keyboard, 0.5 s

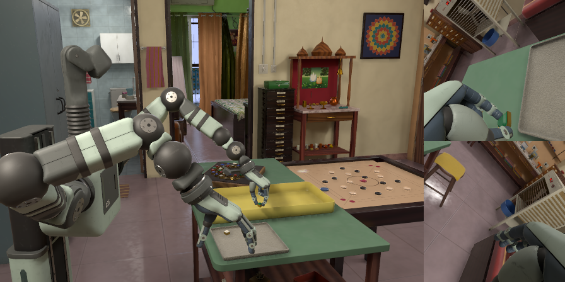R 22 361 655, 0 100 1, 100 0 -4, 81, tips 13 -10 103, 18 89 104, 3 90 105, -11 90 102. L 162 504 1200, 1 100 -2, -89 1 46, 4, tips 13 -28 104, 13 -53 105, 6 -38 53, -8 -35 47. Base. Camera 595, 0 23 97, 100 1 0

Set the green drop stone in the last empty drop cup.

L> a31 f1 w135 q21 x4 ring 0 -1 -1
